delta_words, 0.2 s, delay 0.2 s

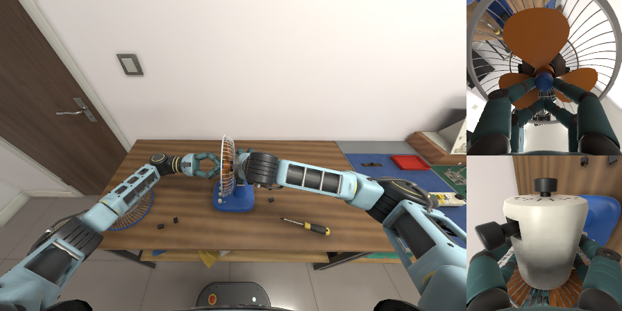R 36 448 365, -13 75 65, -1 65 -76, 81, tips 19 -47 131, 19 51 131, -19 50 132, -19 -47 132. L -52 437 358, 99 -7 -7, 2 -61 79, 18, tips 18 16 131, 19 -18 131, -19 -5 127, -19 5 127. Base. Head 0 47. Camera 681, 0 73 68, 100 0 0

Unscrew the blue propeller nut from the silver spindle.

R left 1 down 1 near 2 tipaway 0 close 15t500541492i499435478m499436480r499562478 L up 4 away 13 tipnear 44 tipleft 1 close 15t500469483i500543469m500529478r500472478 B500500500
